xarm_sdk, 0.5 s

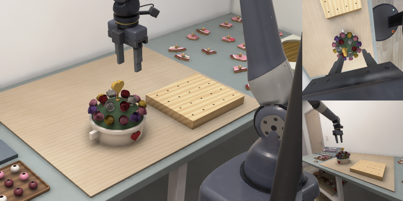R 514 94 265, 0 -8 -100, -100 -6 0, 60. Base. Camera -461 935 881, 63 -60 -50, -68 -74 3
arm.set_servo_cartesian([514.3, 93.8, 265.0, 179.9, -4.7, -86.8])
arm.set_gripper_position(460)
base.move(0.0, 0.0, 0.0)

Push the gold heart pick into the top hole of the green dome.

arm.set_servo_cartesian([444.1, 79.9, 304.6, 179.7, -4.8, -86.8])
